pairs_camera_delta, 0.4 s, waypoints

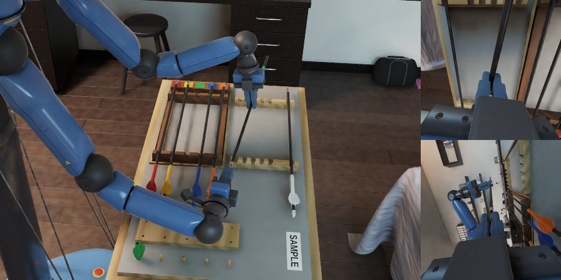R 50 95 1609, 24 -59 77, -1 80 61, 7. L 138 -120 1894, 13 81 57, -96 -3 27, 8. Base. Camera 1229, 1 -79 -61

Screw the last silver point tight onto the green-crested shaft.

R: position x=+1 y=-1 z=+2 rotation rx=-0.3 ry=+1.4 rz=-2.7 grip=-7 | L: position x=+0 y=+0 z=+0 grip=-8 | base forward=+0 left=+0 turn_left=+0.0
